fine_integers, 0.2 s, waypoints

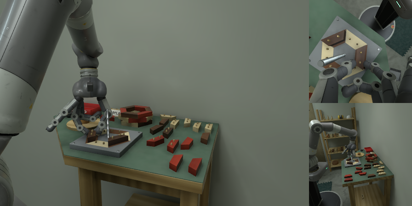R 448 194 44, -16 -21 -97, -79 62 0, 18, tips 0 -24 176, 30 126 155, 0 18 177, -30 -25 119. Camera -17 -446 336, 76 60 -25, 62 -78 1
44796,19356,4439,12670,-26092,1690,1834,0,-2406,17624,3034,12638,15527,0,1757,17686,-3034,-2544,11926

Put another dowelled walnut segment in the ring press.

44805,19352,4449,12670,-26096,1691,3680,0,-3606,17524,3034,12658,15582,0,2457,17686,-3034,-2517,11928
